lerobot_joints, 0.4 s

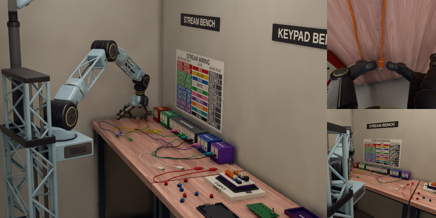R joints -31 54 -3 68 17 47 -128, 812 487 23, 8 25 -97, -85 52 7, 23, tips 0 -24 158, 30 124 157, 0 22 160, -30 125 157. Torso joints 468. Base. Camera -899 -2158 818, 57 79 -23, 81 -58 1
{"j1.pos": -31.2, "j2.pos": 54.4, "j3.pos": -2.6, "j4.pos": 68.4, "j5.pos": 16.8, "j6.pos": 47.3, "j7.pos": -128.4, "grip.pos": 15, "thumb_x.pos": 0.0, "thumb_y.pos": -23.8, "thumb_z.pos": 157.6, "index_x.pos": 30.3, "index_y.pos": 124.5, "index_z.pos": 156.6, "middle_x.pos": 0.0, "middle_y.pos": 22.0, "middle_z.pos": 160.0, "ring_x.pos": -30.3, "ring_y.pos": 124.6, "ring_z.pos": 156.6, "t1.pos": 468.4, "forward.pos": 0.0, "left.pos": 0.0, "turn_left.pos": 0.0}

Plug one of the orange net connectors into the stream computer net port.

{"j1.pos": -30.4, "j2.pos": 54.8, "j3.pos": -1.5, "j4.pos": 69.4, "j5.pos": 17.4, "j6.pos": 45.3, "j7.pos": -129.4, "grip.pos": 15, "thumb_x.pos": 0.0, "thumb_y.pos": -24.1, "thumb_z.pos": 157.8, "index_x.pos": 30.3, "index_y.pos": 124.5, "index_z.pos": 156.6, "middle_x.pos": 0.0, "middle_y.pos": 22.1, "middle_z.pos": 160.0, "ring_x.pos": -30.3, "ring_y.pos": 124.7, "ring_z.pos": 156.5, "t1.pos": 468.5, "forward.pos": 0.2, "left.pos": 0.0, "turn_left.pos": 0.0}
